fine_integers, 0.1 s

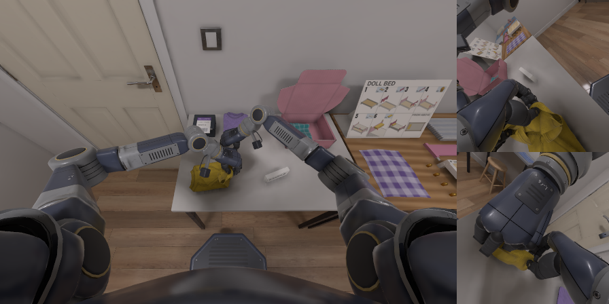R 500 -7 893, 0 0 -100, -5 100 0, 1, tips 16 42 123, 23 59 126, 5 56 125, -10 43 56, -22 42 51. L 404 -12 893, 0 0 -100, -4 100 0, 0, tips 17 -43 123, 23 -56 125, 6 -53 124, -10 -43 56, -22 -42 51. Base. Head 0 56. Camera 105 0 1486, 56 0 -83, 0 -100 0
50024,-713,89320,-757,31379,30,87,1611,4166,12252,2283,5895,12581,526,5611,12483,-1018,4305,5591,-2212,4177,5073,40360,-1198,89308,680,-31386,-68,0,1694,-4292,12284,2301,-5640,12519,647,-5305,12420,-1015,-4282,5601,-2187,-4169,5092,0,0,0,-4,9781

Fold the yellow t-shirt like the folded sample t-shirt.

50034,-1301,88855,-744,31391,-14,0,1751,5866,11472,2118,4665,12142,512,4655,11993,-1036,4327,5587,-2144,4096,5139,40371,-1690,88854,685,-31400,-16,0,1762,-6003,11546,2123,-4423,12047,585,-4519,12049,-1027,-4305,5572,-2122,-4095,5119,-2,-11,-1,-4,9781
